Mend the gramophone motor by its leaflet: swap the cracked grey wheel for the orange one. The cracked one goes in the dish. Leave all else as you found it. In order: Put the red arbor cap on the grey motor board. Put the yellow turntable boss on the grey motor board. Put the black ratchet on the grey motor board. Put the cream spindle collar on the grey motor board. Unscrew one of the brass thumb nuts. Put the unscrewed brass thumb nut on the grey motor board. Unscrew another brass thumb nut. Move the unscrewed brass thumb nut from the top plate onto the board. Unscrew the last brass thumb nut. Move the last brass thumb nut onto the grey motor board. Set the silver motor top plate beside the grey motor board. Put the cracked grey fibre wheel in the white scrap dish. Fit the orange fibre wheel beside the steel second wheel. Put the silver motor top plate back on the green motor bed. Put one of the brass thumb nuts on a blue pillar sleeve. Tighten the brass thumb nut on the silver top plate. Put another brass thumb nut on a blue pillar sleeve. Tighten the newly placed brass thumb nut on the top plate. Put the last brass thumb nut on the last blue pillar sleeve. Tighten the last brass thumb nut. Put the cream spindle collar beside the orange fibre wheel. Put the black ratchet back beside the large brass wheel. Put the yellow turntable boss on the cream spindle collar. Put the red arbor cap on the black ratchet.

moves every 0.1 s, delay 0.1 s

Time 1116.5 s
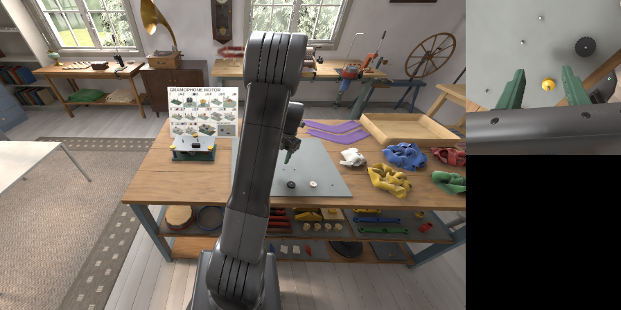C542 R562646399499600501579501438045e524529338 E503541

R540503483500456499500
R536504485500456499500
R537507484500466499500
R542511483500483499500
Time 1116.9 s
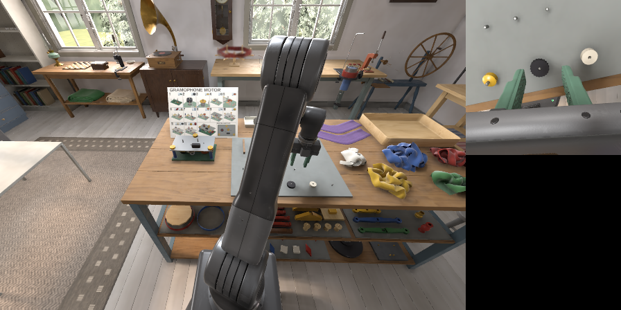C542 R579648392499600500600501493045e533531338 E503541

R542517483
R537524484
R526525488
R513521494
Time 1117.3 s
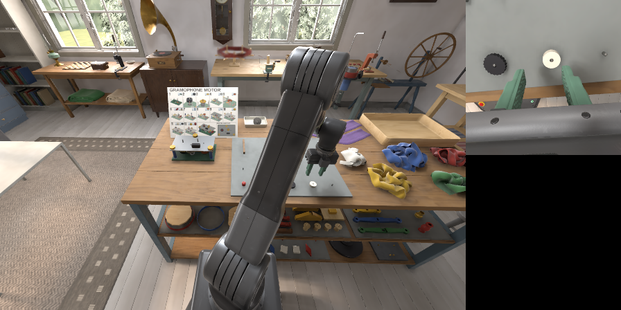C542 R595658386499600500600501497045e543537340 E503541

R503513497
hold
R499500499
hold
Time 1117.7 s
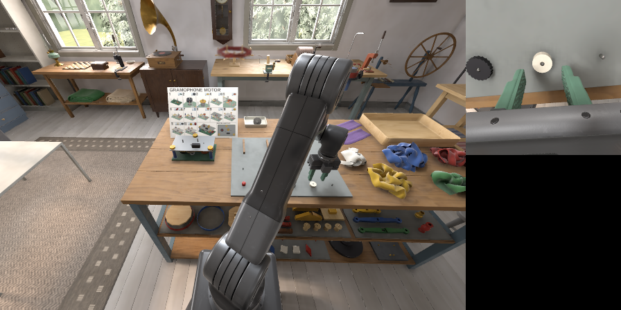C542 R596661386500600500600500497045e545539342 E503541

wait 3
R498498500
R497498500
hold
hold
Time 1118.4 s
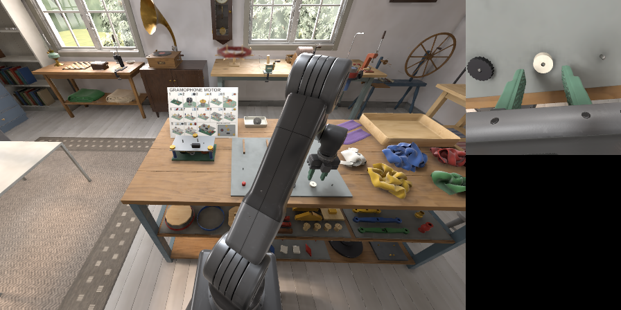C542 R596661386500600500600500497045e545538342 E503541

hold
R499505499
R499511499
R499518499
R499521499
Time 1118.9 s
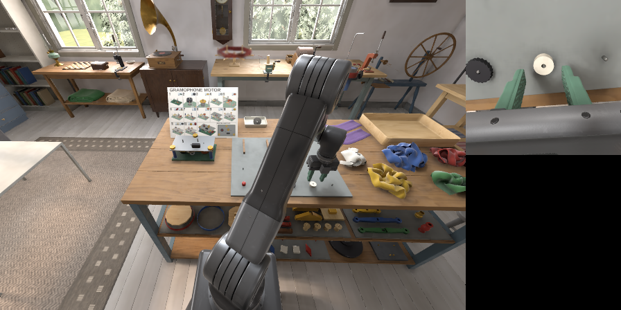C542 R596664386500600500600500497045e546541344 E503541

R499519499
R499512499
R499505499500500500500
hold
